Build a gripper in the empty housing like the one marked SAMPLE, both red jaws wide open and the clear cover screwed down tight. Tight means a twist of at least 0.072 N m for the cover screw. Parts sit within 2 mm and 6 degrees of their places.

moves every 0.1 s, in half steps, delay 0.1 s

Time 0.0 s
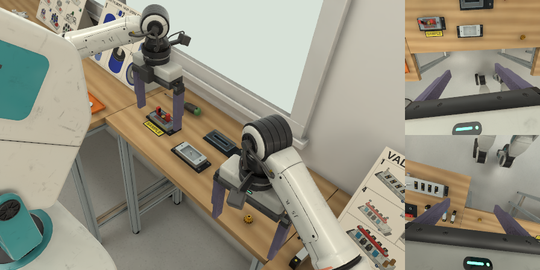C542 R530653347500600500424500565128e560618286 L479647433500600500576500435128e408603421

hold
B500500502
B500500508
B500500517
B500500526
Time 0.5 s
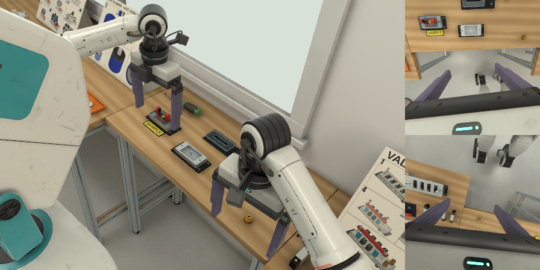C542 R529653350500600500423500563128e560618290 L476647434500600500577500437128e406603421

R499500502 L497500501 B500500534
B500500542
B500500549
B500500555
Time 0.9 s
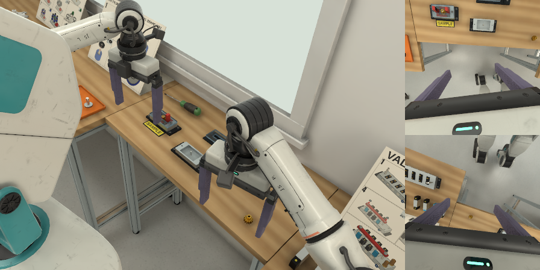C542 R522653362500600500415500553128e560618306 L458647438500600500585500447128e391603417

B500500561
R499500502 L497500501 B500500567
B500500572
B500500575
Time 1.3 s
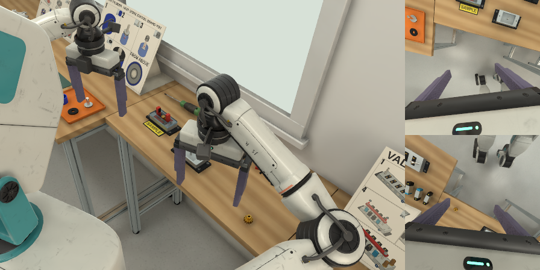C542 R507653379500600500407500536128e556618332 L430647441500600500594500465128e368603407

B500500578
B500500581
B500500582
B500500582
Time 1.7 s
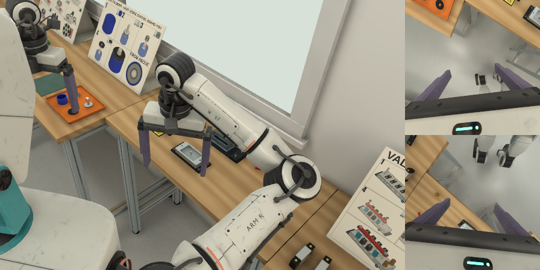C542 R486653395500600500401500512128e545618361 L396647437500600500599500488128e344603388

B500500582
B500500581
B500500578
B500500574
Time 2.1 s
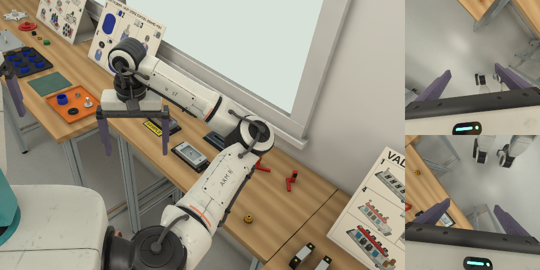C542 R461653406500600500401500487128e526618387 L363647425500600500599500513128e325603365

B500500570
B500500566
B500500561
B500500554
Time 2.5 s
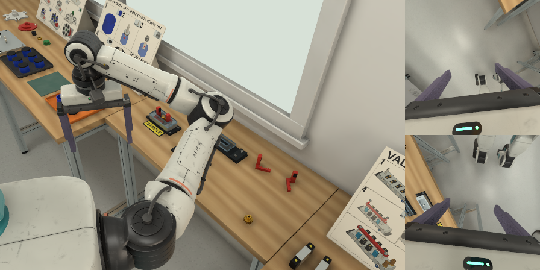C542 R439653410500600500405500468128e507618405 L340647409500600500595500533128e314603342

L502500501 B500500547
B500500540
R503500499 L502500501 B500500532
B500500524
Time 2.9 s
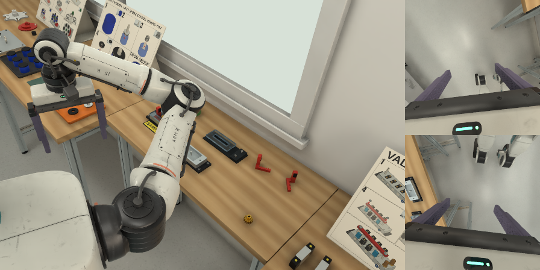C542 R426653410500600500410500456128e493618414 L327647397500600500590500544128e310603327

L502500501 B500500515
R502500501 B500500507
L502500501 B501500498
B505500490
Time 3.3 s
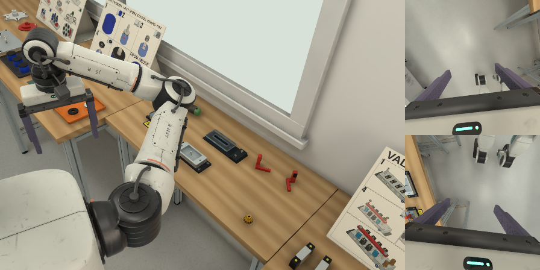C542 R423653410500600500411500454128e491618415 L325647394500600500589500546128e309603325

B509500481
B513500473
L501500503 B516499464
R502500501 B519499456
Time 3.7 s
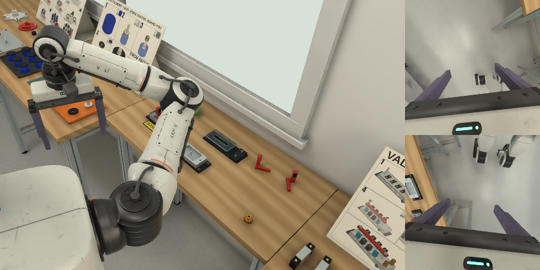C542 R429653415500600500408500461128e497618415 L330647407500600500592500539128e310603339

L503500504 B523499449
B526499443
B529498438
B531498432
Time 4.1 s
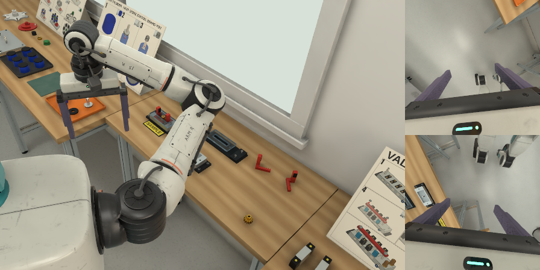C542 R445653424500600500403500477128e512618412 L346647433500600500597500523128e314603369

R503500499 B533498427
L502500501 B534498423
B535497421
B536497419
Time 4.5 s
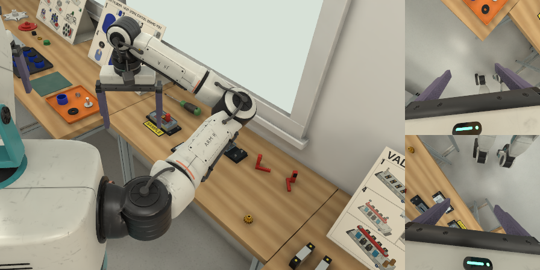C542 R467653431500600500400500500128e530618404 L373647462500600500600500500128e328603408

B537497418
B537497418
B537497419
B536498420
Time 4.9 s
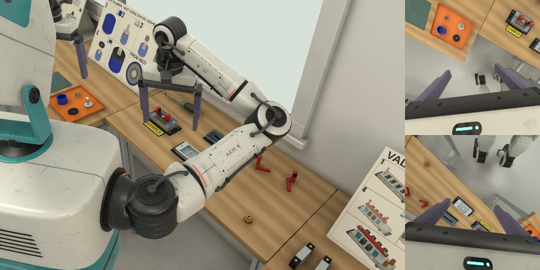C542 R493653433500600500403500525128e547618391 L410647487500600500597500475128e352603445

B534498423
B533498427
B531498432
B529498436
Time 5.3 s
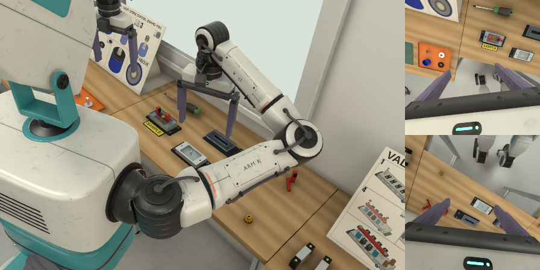C542 R516653429500600500411500546128e559618377 L446647500500600500589500454128e381603473

L498500499 B526498442
B523499449
B519499456
R497500501 B516500464
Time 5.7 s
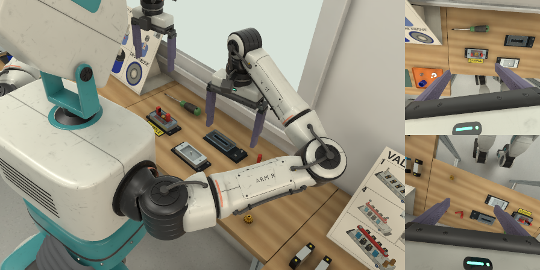C542 R531653423500600500419500559128e566618365 L474647504500600500581500441128e405603488

B513500472
R499500502 L497500501 B509500480
B505500488
hold
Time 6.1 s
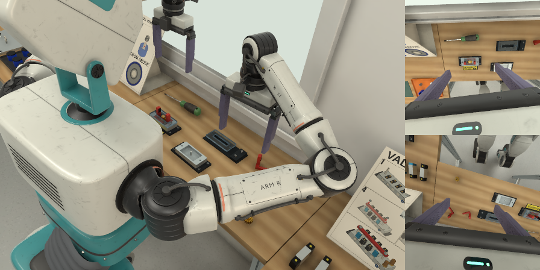C542 R537653420500600500424500564128e567618360 L485647505500600500577500436128e415603493

hold
L497500501
hold
hold
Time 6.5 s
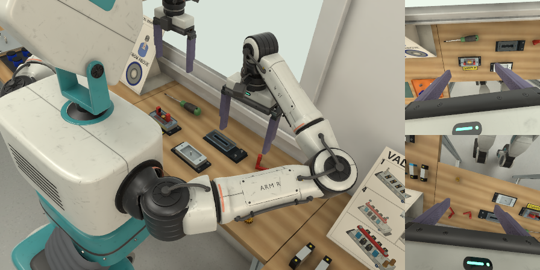C542 R537653420500600500423500564128e567618360 L485647505500600500577500436128e415603493

R507530479500542500460e506480455 L496510507500452500460e490486497
R515562460500586500460e510466416 L491520516500406500460e485486499
R519578449500602500460e509488414 L489524519500390500460e486496501
R518584451500602500460e507518424 L489528519500388500500
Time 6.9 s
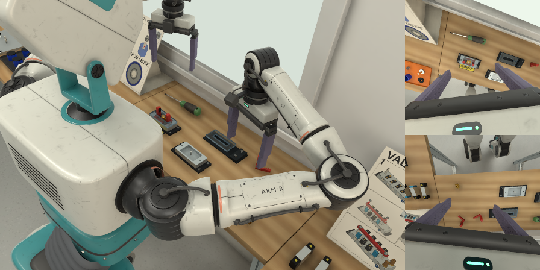C542 R540664413501600500464500593100e569615347 L483650508500600500599500486111e412601493

R517590452500602500460 L491530520500386500460
R515592451500602500460 L492532518500388500463
R516596450502602501460 L489532519501388498500
R517598452502600501470 L489534519501388498500
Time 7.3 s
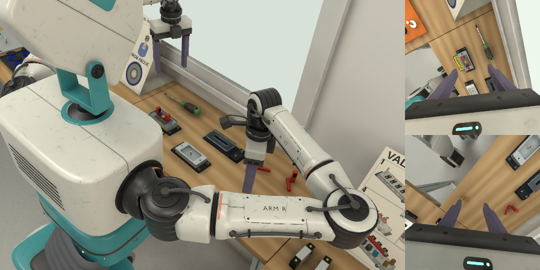C542 R543684403500600500540500592044e569623332 L481657512500600500576500565082e410603494

R514592458500590500500 L489534519500388500500
R512580466500572500500 L489534519500388500500e492502502
R509548480500542500500 L491534520500386500500e488500500
L490534518500388500500
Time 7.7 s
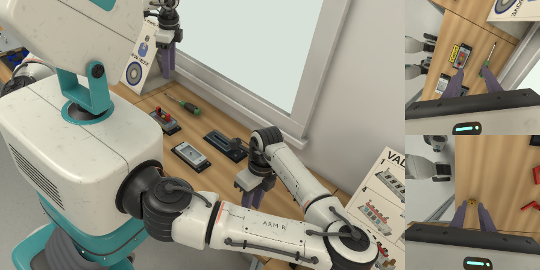C542 R546701395500600500580500559032e567629323 L479665516500600500501500600052e408605494

R500500500 L490538518500388500500
L489538519500388500500
R500500500500500500500 L489536519501388498500
L489536519501386498500
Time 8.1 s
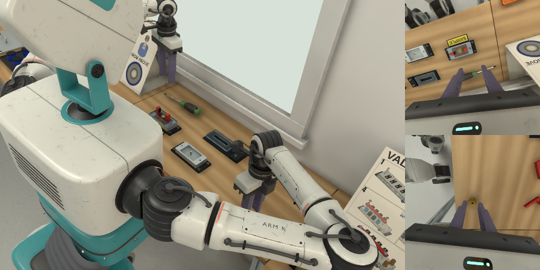C542 R546701395500600500581500559032e567629323 L477673520500600500426500567052e406607495

L491538520500386500500
L491540520500388500500
L492542518500388500500
L490542518500388500500
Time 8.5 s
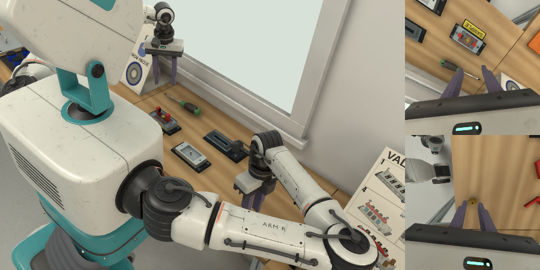C542 R546701395500600500581500559032e567629323 L475681525500600500401500489052e405610496

L489546519500388500500
L490544518500396500500
L494528511500434500500
L498508504500476500500
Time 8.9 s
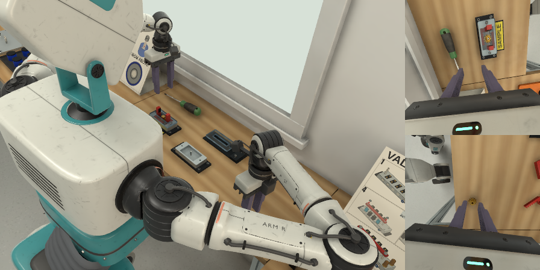C542 R546701395500600500581500559032e567629323 L473690528500600500431500427052e405613497

hold
hold
R500520500
R500538500
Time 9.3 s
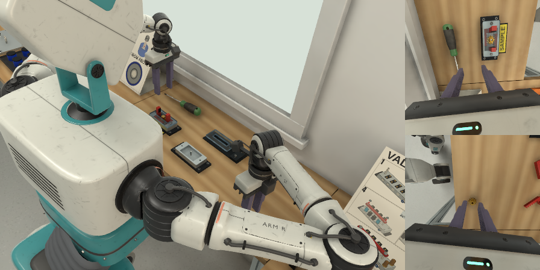C542 R546702395500600500581500559032e567629323 L473690528500600500433500426052e405613497

R500532500
R499514502
hold
hold
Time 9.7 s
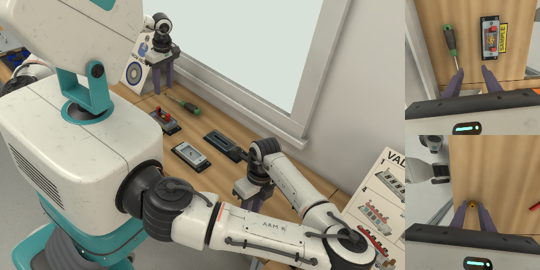C542 R546707395500600500581500559032e567631324 L473690528500600500432500426052e405613497

R501500498498502499468
hold
R500500500500500500500
hold
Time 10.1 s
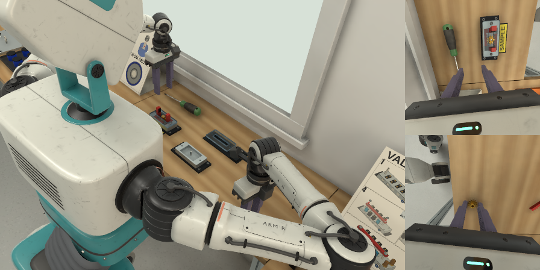C542 R546707395500600499581500558012e567631324 L473690528500600500432500426052e405613497

hold
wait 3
R500476500
R500452500
R500442500
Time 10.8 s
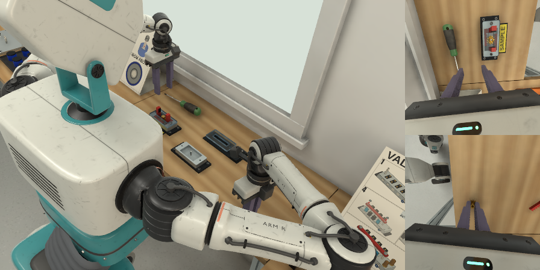C542 R546703395500600500581500558012e567629323 L473690528500600500432500426052e405613497

R494446506
R476460535500498500500
R453476568500496500500
R436488592500494500500
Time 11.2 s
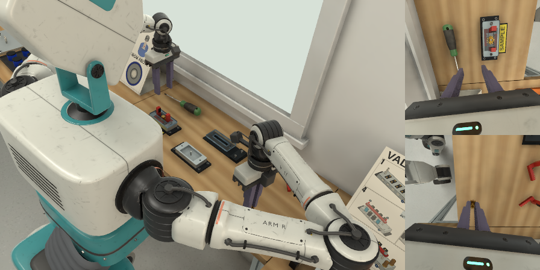C542 R542693400500600500581500559012e569627333 L473690528500600500432500426052e405613497

R425494603500492500500e502494638
R423498606502492501500e486494641
R422500608502494501500e474498634
R422504608502494501500e459500628
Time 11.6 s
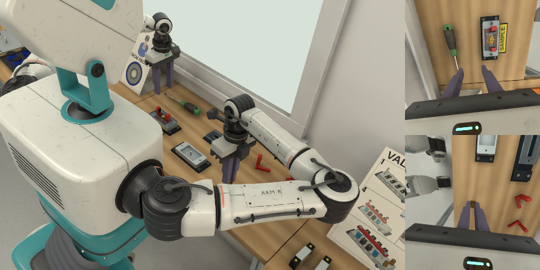C542 R526692422500600499577501563012e567626364 L473690528500600500432500426052e405613497

R424506609503492499500
R426508605503492499500
R429512600504494500500
R439522585504496502500
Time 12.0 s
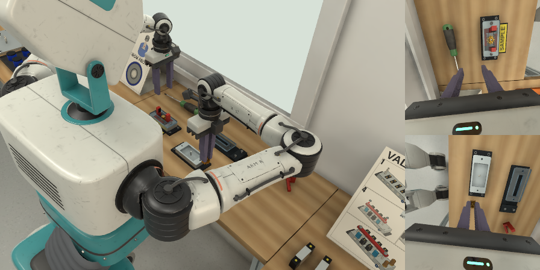C542 R510693445501600499574501567012e554627389 L473690528500600500432500426052e405613497

R454528566502496501500
R477518538 L500500500
hold
hold
